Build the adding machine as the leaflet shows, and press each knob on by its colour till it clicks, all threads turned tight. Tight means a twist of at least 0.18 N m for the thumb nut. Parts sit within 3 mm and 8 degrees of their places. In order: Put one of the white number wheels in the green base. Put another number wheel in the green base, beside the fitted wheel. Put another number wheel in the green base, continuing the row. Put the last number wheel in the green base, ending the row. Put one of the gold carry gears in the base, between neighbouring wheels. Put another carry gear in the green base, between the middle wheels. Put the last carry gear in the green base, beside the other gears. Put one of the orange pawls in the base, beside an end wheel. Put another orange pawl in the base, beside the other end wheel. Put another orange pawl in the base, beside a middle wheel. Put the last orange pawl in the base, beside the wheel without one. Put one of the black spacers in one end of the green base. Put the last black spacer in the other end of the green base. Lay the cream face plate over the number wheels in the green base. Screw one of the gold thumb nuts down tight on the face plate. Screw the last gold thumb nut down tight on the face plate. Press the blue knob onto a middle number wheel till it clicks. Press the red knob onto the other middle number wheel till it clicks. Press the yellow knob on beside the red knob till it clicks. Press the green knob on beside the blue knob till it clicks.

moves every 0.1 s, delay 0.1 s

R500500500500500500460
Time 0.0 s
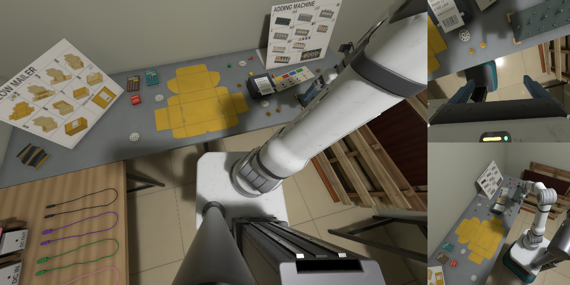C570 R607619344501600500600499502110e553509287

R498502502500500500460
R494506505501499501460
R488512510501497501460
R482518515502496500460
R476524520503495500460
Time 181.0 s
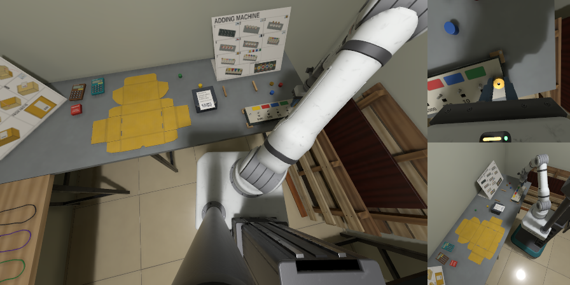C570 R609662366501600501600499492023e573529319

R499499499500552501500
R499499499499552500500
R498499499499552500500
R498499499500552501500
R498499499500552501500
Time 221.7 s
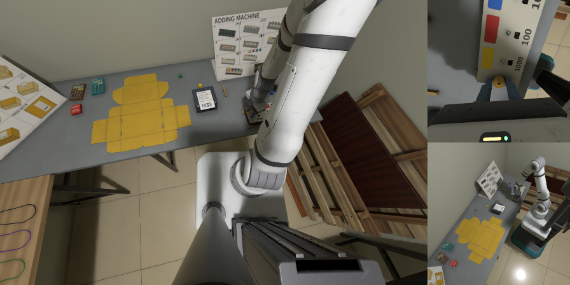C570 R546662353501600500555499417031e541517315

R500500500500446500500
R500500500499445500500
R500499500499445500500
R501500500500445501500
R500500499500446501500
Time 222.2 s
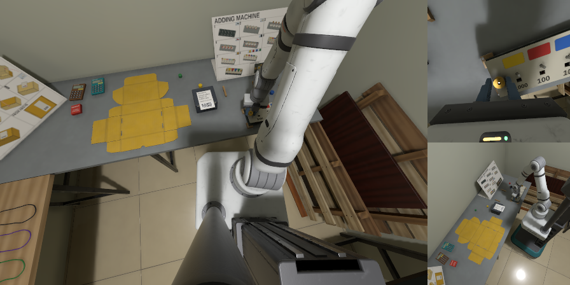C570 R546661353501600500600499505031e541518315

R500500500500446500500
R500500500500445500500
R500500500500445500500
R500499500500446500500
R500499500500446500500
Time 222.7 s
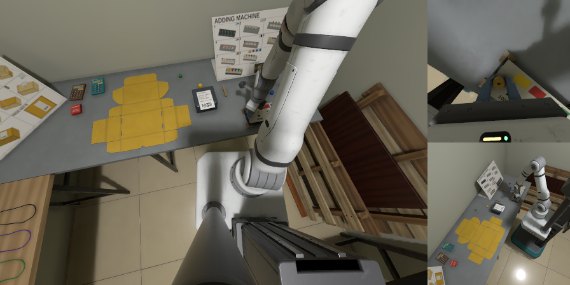C570 R547662353501600500547500588031e541518315

R500500500499445500500
R500500500499445501500
R500500500500446501500
R501500500500446500500
R500500500500449500500
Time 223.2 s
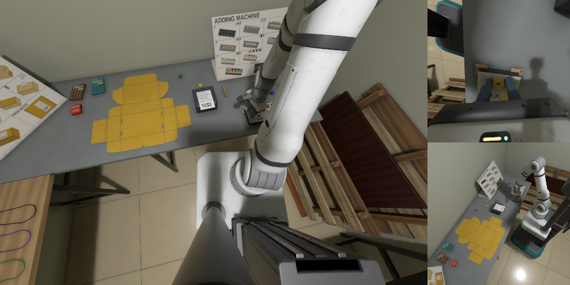C570 R547661353501600500441500580031e541518315

R500500500500468501500
hold
R500499499500499500500
hold
R500500500500500500469
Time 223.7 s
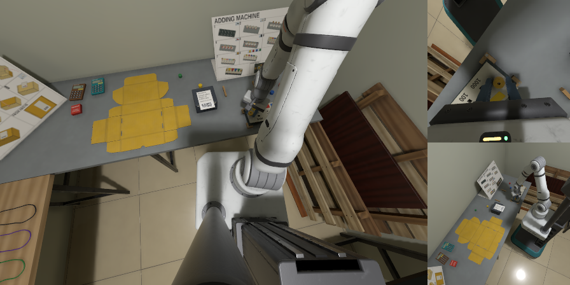C570 R547661353501600500415500552031e541517314

hold
hold
hold
hold
hold
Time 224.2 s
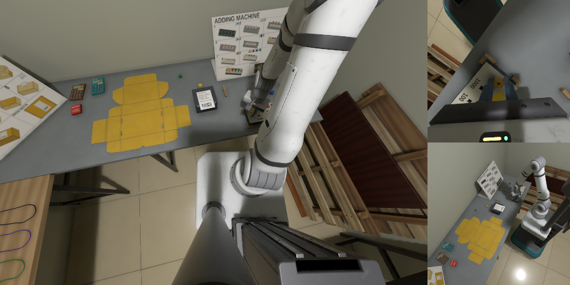C570 R547661353500600500415500552023e541517315

R500500500500512500500
R500500500500532499500
R500500500500547499500
R500500500500551499500
R500500500500552499500
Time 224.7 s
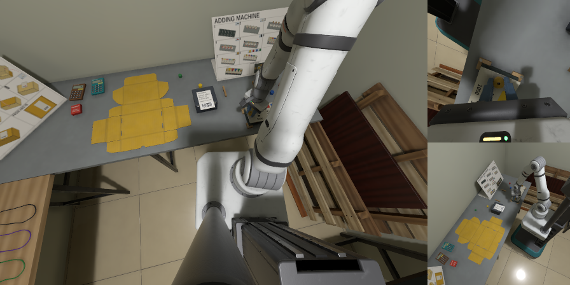C570 R547661353500600500443500582023e541517315

R500500500500552499500
R500500500500552499500
R500500500500552499500
R500500500500552499500
R500500500500552500500
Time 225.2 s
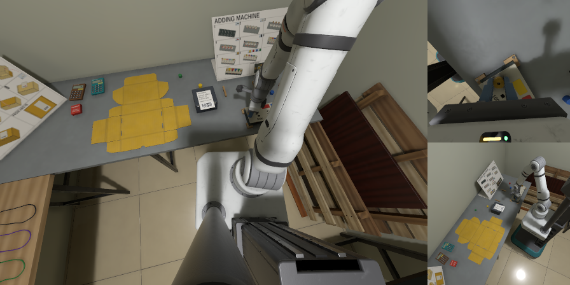C570 R547662353501600500545500589023e541518315

R500500500501552500500
R500500500500552499500
R500500500500552499500
R500500500500552499500
R500499500501552499500
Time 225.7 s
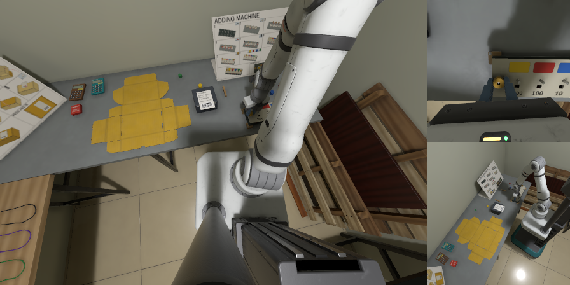C570 R547662353500600500599500512023e541518315

R500499500501552499500
R500499500500552499500
R499499500500552499500
R499499500500552499500
R499499500500552500500
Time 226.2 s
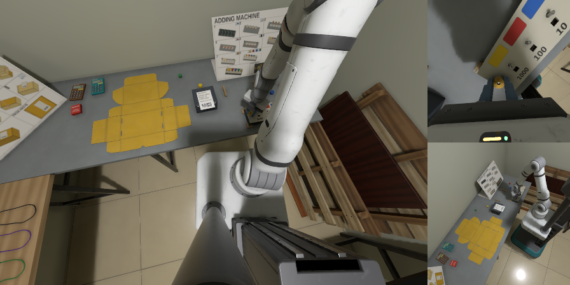C570 R547662353501600500572499431023e541518315

R500499500500552500500
R499499500500552499500
R499499500500552499500
R499499500501552499500
R499499500501552500500
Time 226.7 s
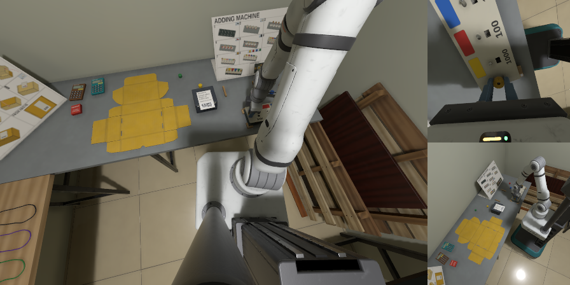C570 R547662353501600500482500402023e541518315

R499499500500552500500
R500499500500552500500
R500499500501552499500
R500499500500540499500
R500499500500519500500
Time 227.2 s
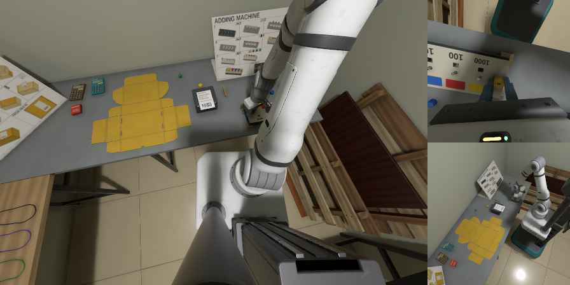C570 R547662353501600500405500467023e541518315

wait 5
R500498500
hold
hold
R500498500500500500510
R500498500500500500508
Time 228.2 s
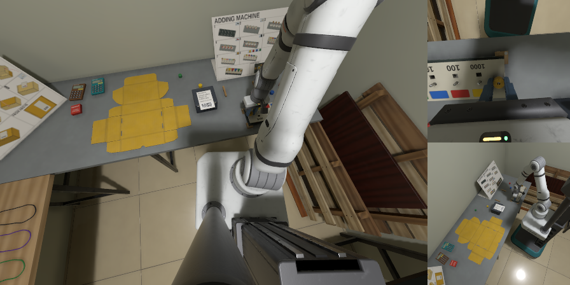C570 R547662353500600500403500476023e541518315

hold
hold
R500501500500496500500
R500501500500489500500
R500501499500475500500
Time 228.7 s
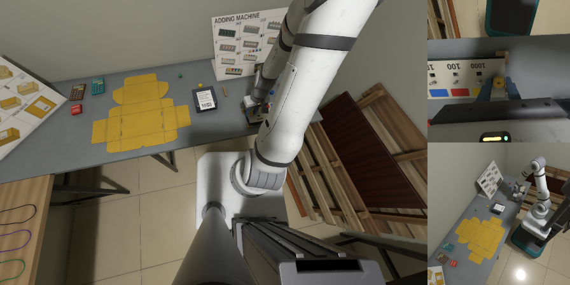C570 R547661353501600500404500472031e541517315

R500500499500459500500
R500500500500449500500
R500500500500446501500
R500500500499446501500
R500499500499446500500
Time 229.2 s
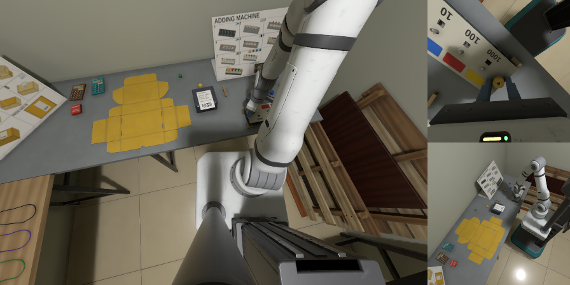C570 R547662353500600500457500410031e541517315

R500499500500445500500
R500500500500445501500
R500500500500446501500
R500500500500446500500
R500500500500445500500
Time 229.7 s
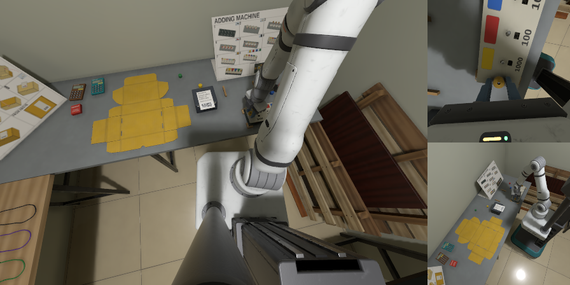C570 R547661353501600500555500416031e541517315

R500500500499445500500
R500500500499446500500
R500500500500446501500
R500499499500445501500
R500499500500445500500
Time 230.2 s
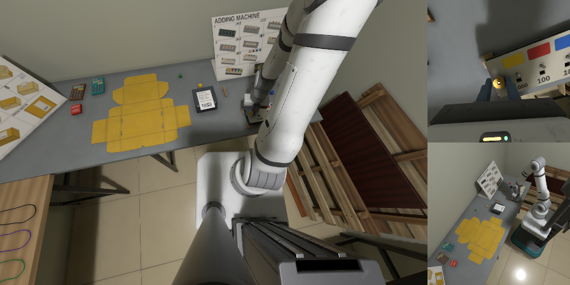C570 R547662353500600500600500504031e541518315

R500500500500445500500
R500500500499446500500
R500500500499446500500
R500500500500445500500
R500500500500445501500
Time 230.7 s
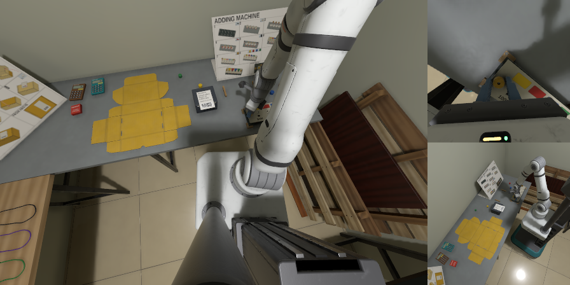C570 R547661353501600500547500588031e541517315

R500500500500446501500
R500500500500446500500
R500500499500445500500
R500499500500445500500
R500499500500446501500
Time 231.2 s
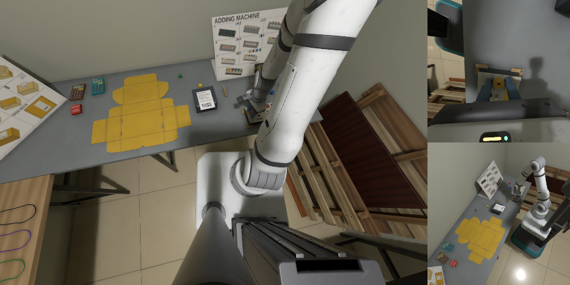C570 R547661353501600500440500580031e541517315

R500500500499458501500
R501500500500480500500
R500500500
R500500500500500500500
R500500500
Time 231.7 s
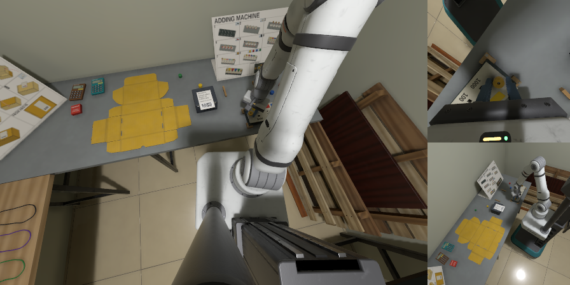C570 R547661353501600500415500552031e541517315

hold
R500499500500500500469
hold
R500500500
hold
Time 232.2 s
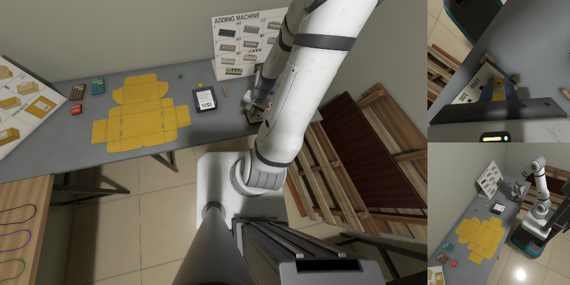C570 R547661353501600500415501552023e541517315

R500500500500512500500
R500500500500533500500
R500500500500547499500
R500500500500551499500
R500500500500551499500
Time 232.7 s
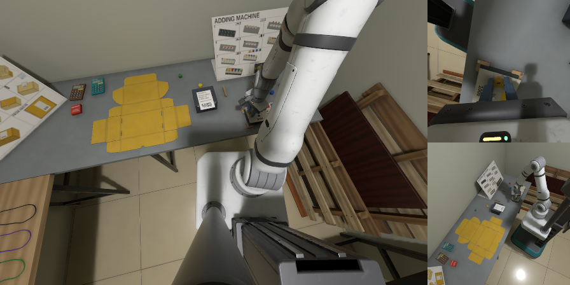C570 R547661353500600500452500587023e541517315

R500500500500552499500
R500500500500552499500
R500500500500552499500
R500500500500552499500
R500500500500552499500
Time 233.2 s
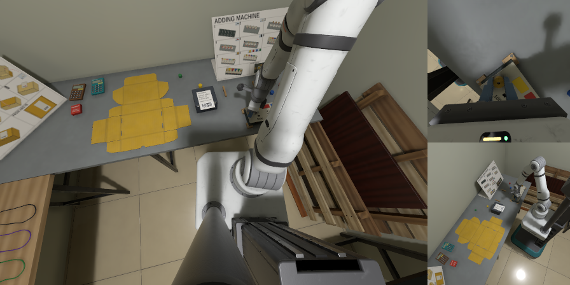C570 R547661353501600500554500584023e541518315

R500500500501552499500
R500500500501552499500
R500500500500552499500
R500500500500552500500
R500500500501552499500
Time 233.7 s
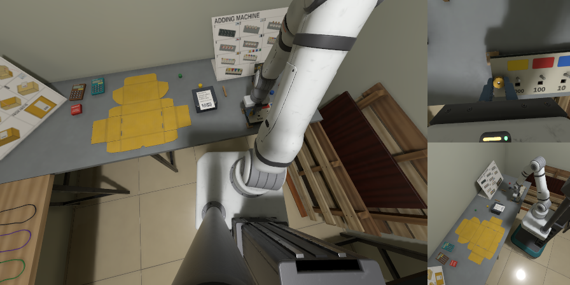C570 R547661353501600500599500512023e541518315

R500500500501552499500
R500500500500552499500
R500500500500552500500
R500500500500552499500
R500500500500552499500
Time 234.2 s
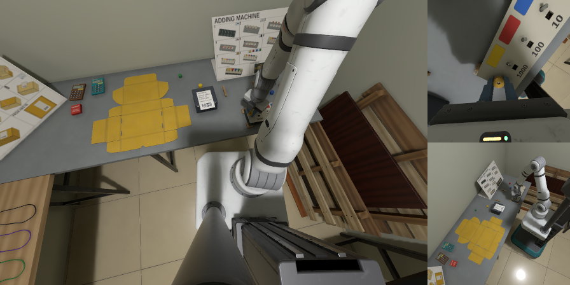C570 R547661353500600500565500424023e541517315

R500500500500552499500
R500500500500552499500
R500500500500552499500
R500500500501552499500
R500500500501552499500
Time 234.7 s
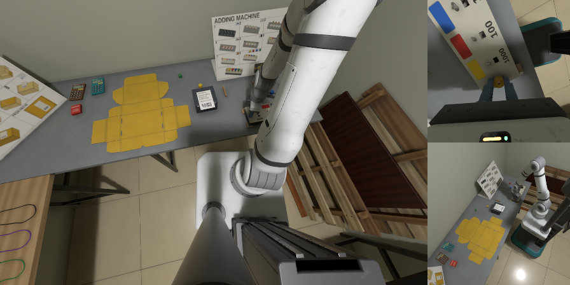C570 R547662353501600500463500407023e541518315

R500500500501552500500
R500500500501552500500
R500499500500552499500
R500499500500540499500
R500499500500519499500
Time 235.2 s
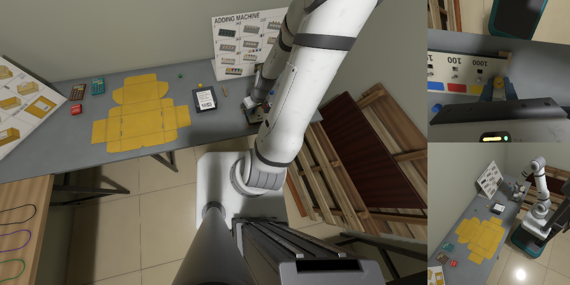C570 R547662353500600500405500467023e541518315

hold
hold
R500499500500500500510
R500499500500500500508
hold
hold
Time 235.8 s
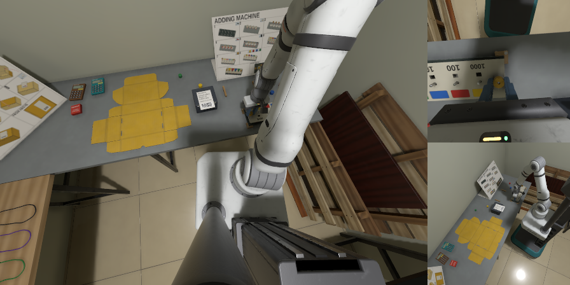C570 R547661353500600500403500476032e541518315

R500500499500499500500
R500501499500492500500
R500501500500483500500
R500500500500467500500
R500500500500453500500
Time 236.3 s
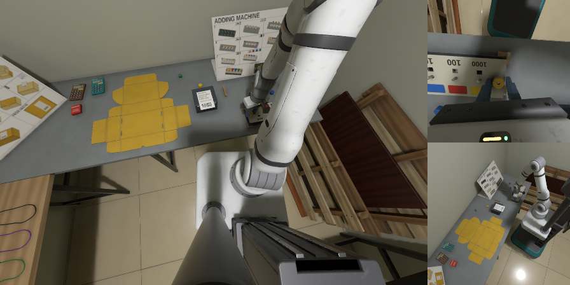C570 R547662353501600500409501458031e541518315

R500500500500447501500
R500500500500446501500
R500500500500445500500
R500500500500445500500
R500500500499446501500
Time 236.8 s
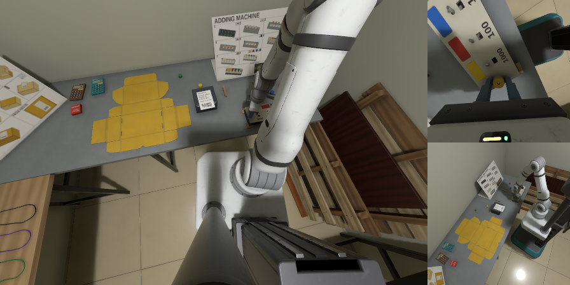C570 R547662353501600500497500400031e541518315

R500500500499446501500
R500499500500445500500
R500499500500445500500
R500500500500446500500
R500500500499446501500
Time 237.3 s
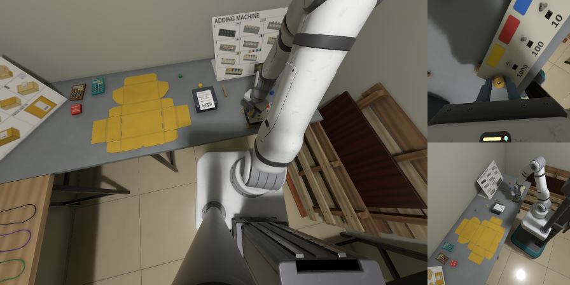C570 R547662353501600500578499437031e541518315

R500500499499445501500
R500500500500445500500
R500500500500446500500
R500500500500446500500
R500500500500445501500
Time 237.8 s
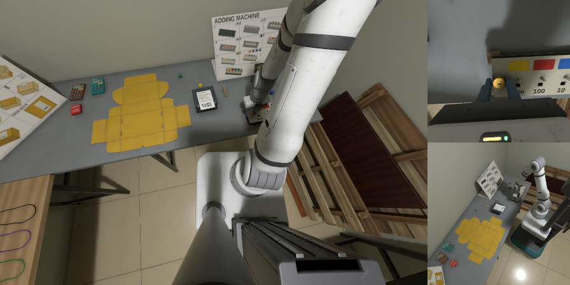C570 R547662353501600500594499534031e541518315

R500500500500445501500
R500499500500446500500
R500499500500446500500
R500500500499445500500
R501500500499445500500
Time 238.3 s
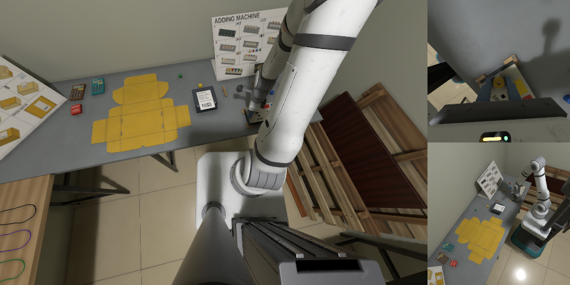C570 R547662353501600500519500598031e541517315

R500500500500446501500
R500500499500446501500
R500500500500445500500
R500500500500449500500
R500500500500469500500
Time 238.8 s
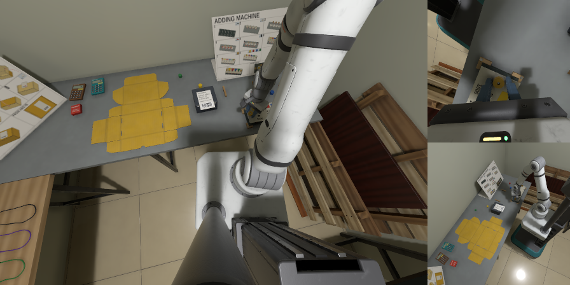C570 R547662353501600500426501567031e541518315

R500500500500489500500
hold
hold
R500499500500500501469
hold
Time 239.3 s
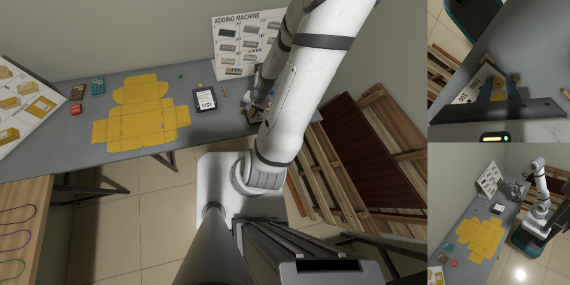C570 R546662353501600500414501552031e541518315

hold
R500500500
R500500500500504500500
R500500500500522499500
R500500500500542499500
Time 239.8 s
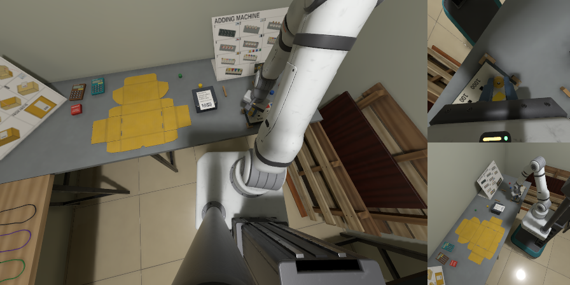C570 R547662353500600500423500563023e541518315

R500500500500550499500
R500500500500552499500
R500500500500552499500
R500500500500552499500
R500500500500552499500
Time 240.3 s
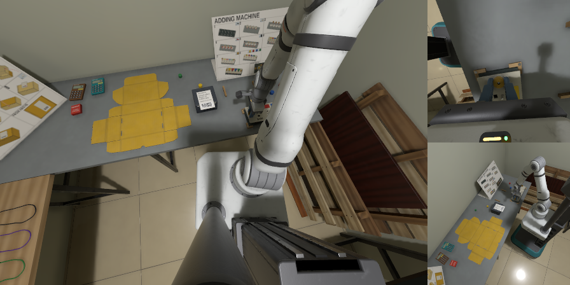C570 R547662353500600500508500600023e541518315

R500500500500552499500
R500500500500552499500
R500500500500552499500
R500500500500552499500
R500500500501552499500
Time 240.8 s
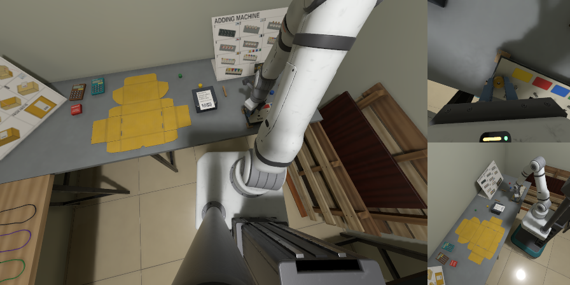C570 R547662353501600500582500557023e541518315

R500500500501552499500
R500500500501552499500
R500500500500552500500
R500500500500552500500
R500500500500552499500
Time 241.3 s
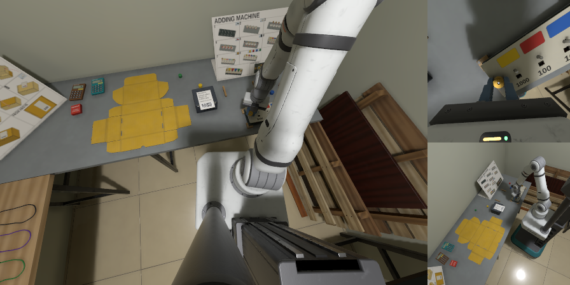C570 R547662353500600500589500454023e541518315

R500500500500552499500
R500500500500552499500
R500500500500552499500
R500499500500552499500
R500499500500552499500
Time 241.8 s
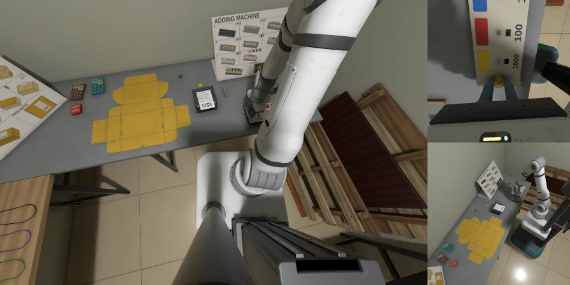C570 R547662353500600500521500402023e541518315

R500499500500552499500
R500499500500552499500
R500499500501552499500
R500499500501552499500
R500499500500551499500
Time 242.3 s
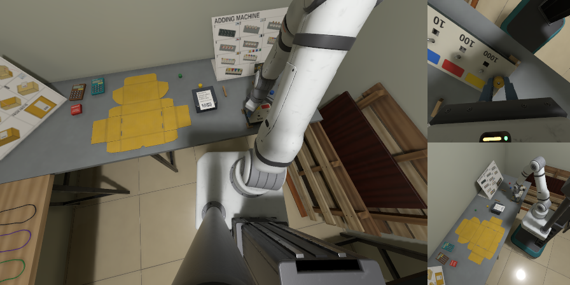C570 R547662353501600500430500428023e541518315

R500499500500548499500
R500499500500530499500
R500499500501511500500
hold
hold
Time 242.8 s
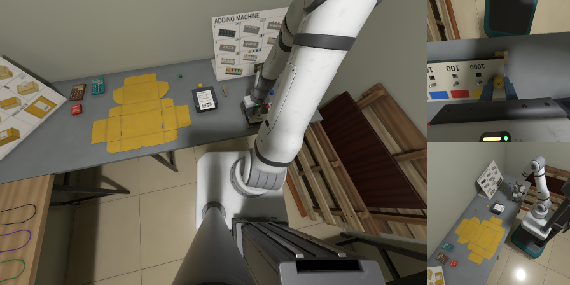C570 R547662353500600500403500477023e541518315

R500499500500500500510
R500499500500500500508
hold
hold
R500500500500498500500
R500501500500492500500
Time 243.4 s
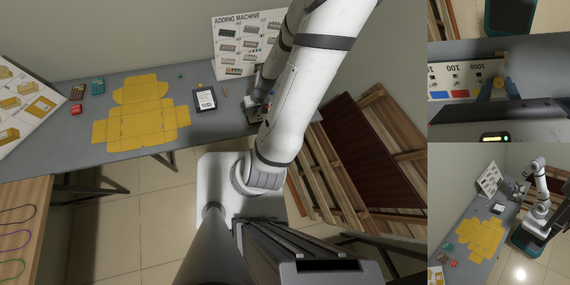C570 R547662353500600500403500476031e541518315

R500501500500483500500
R500500499500467500500
R500500499500452500500
R500500500500446500500
R500500500499445500500
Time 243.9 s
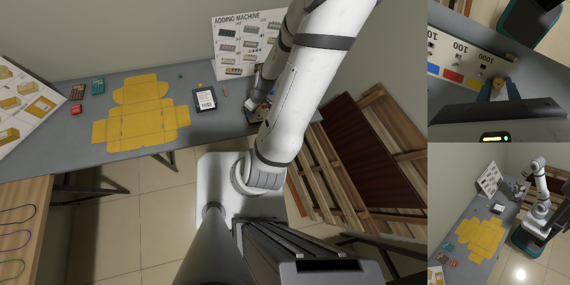C570 R547662353501600500440501420031e541518315

R500499500499445501500
R500499500500445501500
R500500500500445501500
R500500500500445500500
R500500500500445500500
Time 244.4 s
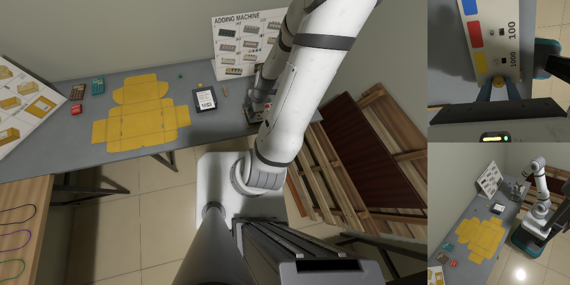C570 R547662353501600500538500408031e541518315

R500500500499445500500
R500500500499445500500
R500500500500445501500
R500500499500446501500
R500500500500445500500
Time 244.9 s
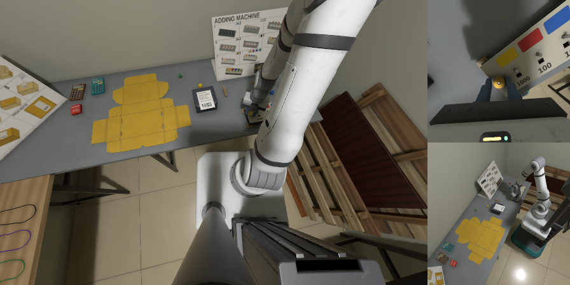C570 R547662353500600500597500476031e541518315

R500500500499445500500
R500499500499445500500
R500499500500445501500
R500500500500445501500
R500500500500445500500
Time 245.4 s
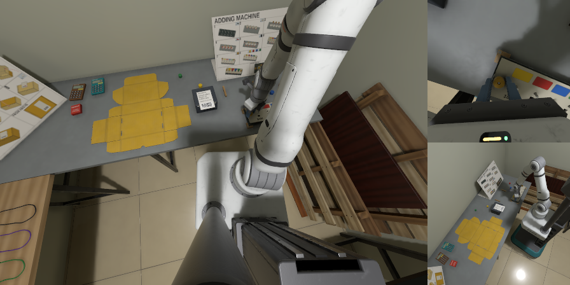C570 R547662353500600500562500578031e541518315

R500500500500445500500
R500500500500445500500
R500500500500449500500
R500500500500468500500
hold
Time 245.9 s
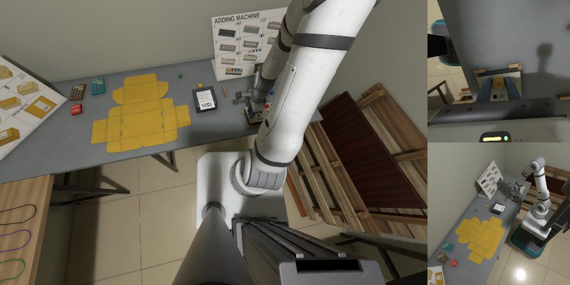C570 R546662353501600500480500598031e541518315

hold
R500500500500500500500
R500499500500500500469
hold
hold
R500500500
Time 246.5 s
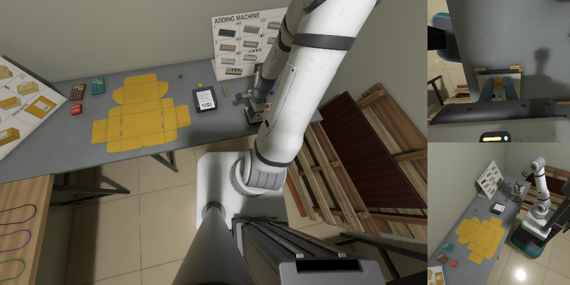C570 R547662353501600500476500597023e541518315

R500500500500511500500
R500500500500531500500
R500500500500545500500
R500500500500550500500
R500500500500550500500
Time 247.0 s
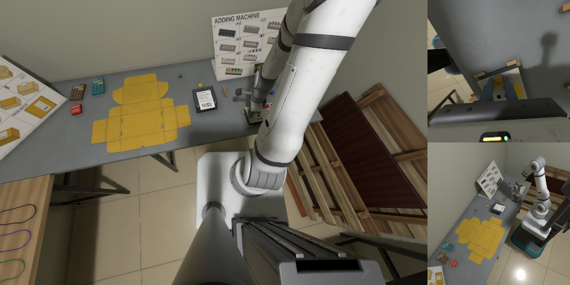C570 R547662353501600500516500599023e541518315

R500500500500550499500
R500500500500550499500
R500500500501550499500
R500500499501550499500
R500500499500550499500
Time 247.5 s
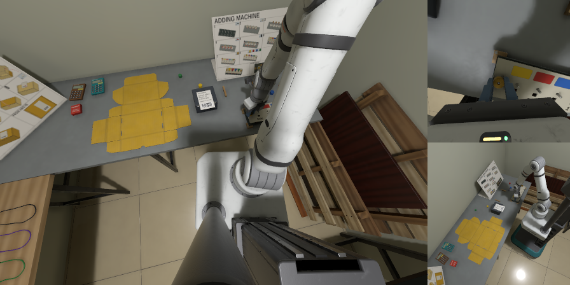C570 R547662353501600500593499536023e541518315

R500500499500550500500
R500500499500550500500
R500500499500550499500
R500500499500550499500
R500500499500550499500
